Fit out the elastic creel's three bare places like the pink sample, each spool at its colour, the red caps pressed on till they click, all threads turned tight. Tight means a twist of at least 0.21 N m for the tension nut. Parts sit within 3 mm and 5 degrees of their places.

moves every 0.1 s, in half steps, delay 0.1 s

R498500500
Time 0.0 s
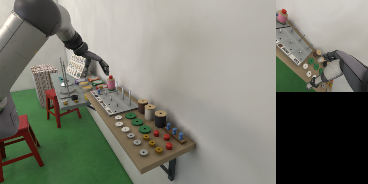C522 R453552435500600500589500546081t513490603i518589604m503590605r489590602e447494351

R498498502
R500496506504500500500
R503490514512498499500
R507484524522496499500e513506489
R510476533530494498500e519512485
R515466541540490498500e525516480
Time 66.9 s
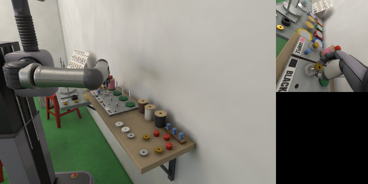C522 R447597511500600500501500600021t512522605i520555605m505555605r492536547e454550414

Ri499493499
Rt501514496i499493498
Ri499492498
hold
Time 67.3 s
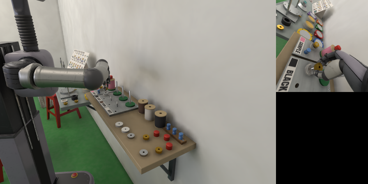C522 R447597511500600500501500600020t512522604i520555605m505555605r492536547e454550413

Rm500493497
R498500500500500498500t502515496
R496502500502500496500
R494504500i499492498
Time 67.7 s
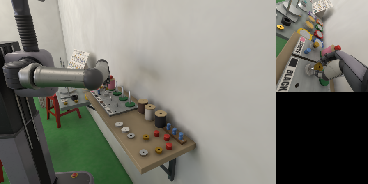C522 R447597511500600500501500600020t512522604i520555605m505554605r492536547e454550413

R496508500t502516496
R498514500500500498500i499491497
R498520500
R498520502
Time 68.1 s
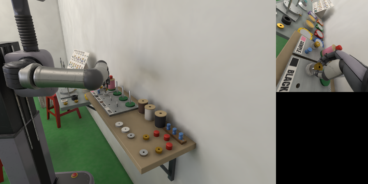C522 R446599511502600501501499600020t512522605i520554605m505554605r492536547e454551413

R498518502
R498512502500516500500
R498506500500544500500e498508506
R498502500500570500500
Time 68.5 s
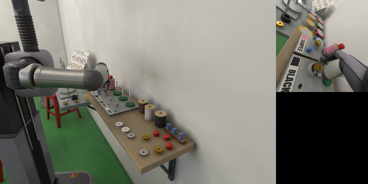C522 R446602511502600500508499600020t512522605i520554605m505554605r492536547e454552414

R498500500500586500500
R500500502502576500500
R500500500502550498500
hold
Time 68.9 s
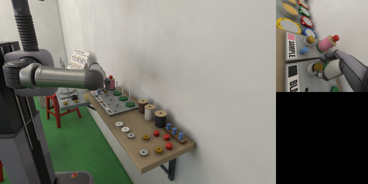C522 R446602511502600500545499589020t511522605i520554605m505555605r492536547e454552416

hold
hold
hold
R500500500500486504500t503512497i499494498m500494498e500506494
R500500502498474506500t501504499i500498499m500498499
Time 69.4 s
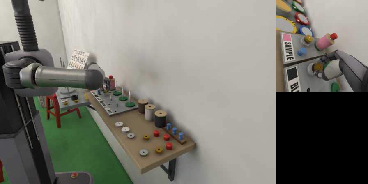C522 R446602511503600500550499587020t511522605i520554605m505555605r492536547e454552417

R502500508500474506500t500499500i500501500m500501500
R505500518t499498500i500502500m500502500
R499500524t499497500i500503500m500504500
R494500530500498500500t499498499i500505500m500505500
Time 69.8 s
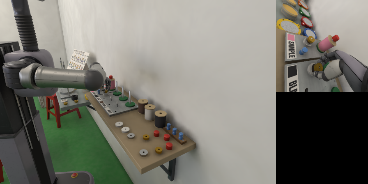C522 R447602512500600500539500592026t511517605i520556605m505556605r492536547e454553417

R492500533t501499499i500506500m500506500r500499504
R494500534t503503499r500497505
R504500532t505507499r500498506
R514498529t504511500r500499505
